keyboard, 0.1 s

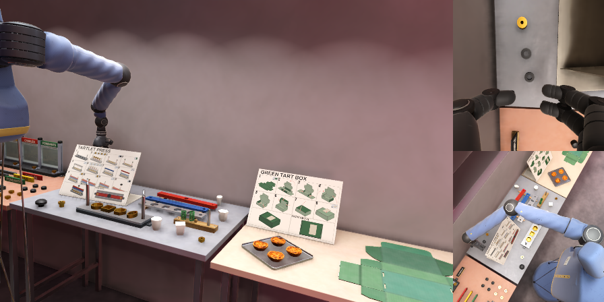R -758 485 2022, 0 100 -1, -37 -1 -93, 41, tips 0 -33 159, 15 31 160, -15 31 160. Base. Camera 1419, 1 17 99, 100 -7 0

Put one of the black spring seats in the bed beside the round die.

> a1 f20 x1
